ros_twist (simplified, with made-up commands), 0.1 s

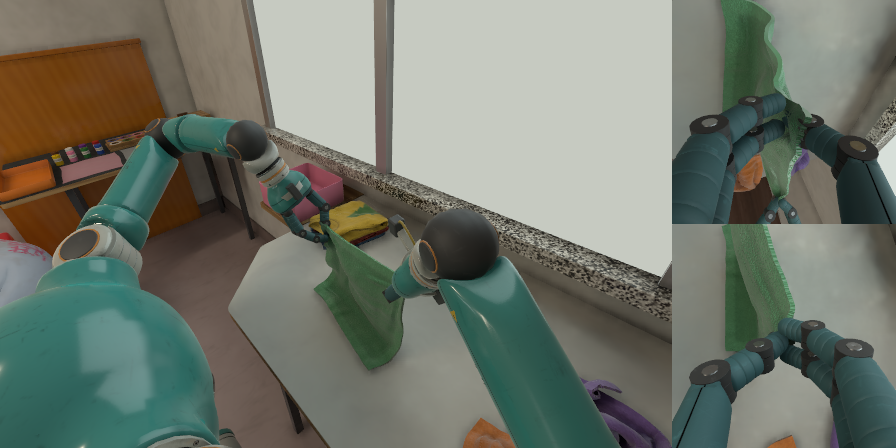R 479 -147 198, 30 51 -81, 95 -22 22, 0, tips 0 -5 146, 12 4 147, -12 3 146. L 478 79 191, 35 -34 -87, 93 1 37, 0, tips 0 7 147, 12 -7 148, -12 -6 148. Base. Camera 161 -402 598, 49 67 -56, 77 -63 -8

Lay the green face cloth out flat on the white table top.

right_twist: {linear: {x: 0.113, y: -0.004, z: -0.098}, angular: {x: 0.03, y: 0.13, z: 0.02}}
right_gripper: {position: 0.000}
right_thumb: {thumb_x: 0.000, thumb_y: 0.000, thumb_z: 0.000}
right_index: {index_x: 0.000, index_y: 0.000, index_z: 0.000}
right_middle: {middle_x: 0.000, middle_y: 0.000, middle_z: 0.000}
left_twist: {linear: {x: 0.114, y: -0.001, z: -0.099}, angular: {x: -0.03, y: 0.21, z: 0.00}}
left_gripper: {position: 0.000}
left_thumb: {thumb_x: 0.000, thumb_y: 0.000, thumb_z: 0.000}
left_index: {index_x: 0.000, index_y: 0.000, index_z: 0.000}
left_middle: {middle_x: 0.000, middle_y: 0.000, middle_z: 0.000}
cmd_vel: {linear: {x: 0.000, y: 0.000}, angular: {z: 0.00}}
